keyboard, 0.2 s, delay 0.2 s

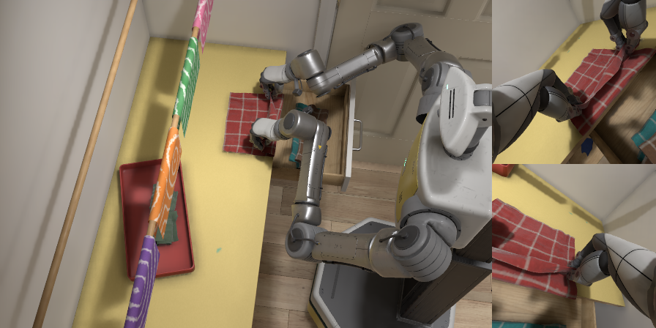R 85 1642 1146, -2 100 1, -93 -2 37, 0, tips 17 43 135, 24 55 136, 7 54 136, -11 51 131. L 61 1638 962, -1 100 0, 89 1 -46, 0, tips 17 -43 135, 27 -55 136, 6 -54 136, -11 -51 131. Base. Camera 2441, 0 88 47, 100 0 0

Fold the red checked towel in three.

R> a2 f6 l1 index 0 0 1 L> a2 f6 w1
